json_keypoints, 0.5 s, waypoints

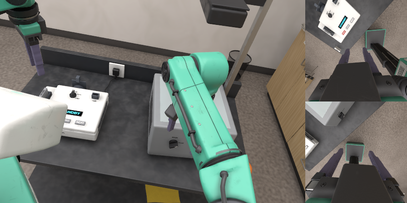R 484 10 1150, 0 0 -100, 0 -100 0, 80. L 255 384 1221, 1 1 -100, 1 -100 -1, 40. Camera 135 -199 1642, 52 51 -69, 78 -61 13
{"right": {"points": [483.9, 10.1, 1270.3, 483.8, 59.9, 1150.2, 483.7, -40.1, 1150.3]}, "left": {"points": [253.8, 383.6, 1340.9, 255.2, 354.4, 1220.7, 254.4, 414.4, 1221.1]}}

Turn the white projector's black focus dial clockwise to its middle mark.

{"right": {"points": [484.4, 10.9, 1269.9, 484.3, 60.7, 1149.9, 484.3, -39.3, 1150.0]}, "left": {"points": [318.5, 478.4, 1192.3, 345.7, 454.1, 1074.1, 325.8, 510.7, 1073.1]}}
